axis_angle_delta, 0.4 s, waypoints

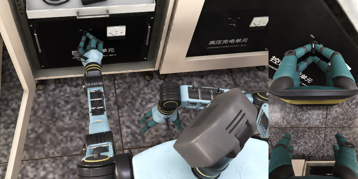R 347 -10 334, 0 0 -100, 0 100 0, 112, tips 19 -66 131, 19 66 131, -19 66 131, -19 -66 131. L 738 217 362, 100 1 0, 1 -72 69, 3, tips 19 10 130, 19 -10 131, -19 -6 129, -19 5 129. Camera -155 244 1517, 48 -13 -87, -14 -99 7

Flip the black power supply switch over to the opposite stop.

right position: 0.0 0.1 0.0
left position: -0.1 1.0 -0.4; rotation: 1.00 0.00 0.00 36.7; gripper: 0.0; thumb: 0.0 -0.7 -0.3; index: 0.0 1.3 -0.6; middle: 0.0 0.9 -0.4; ring: 0.0 -0.9 -0.4
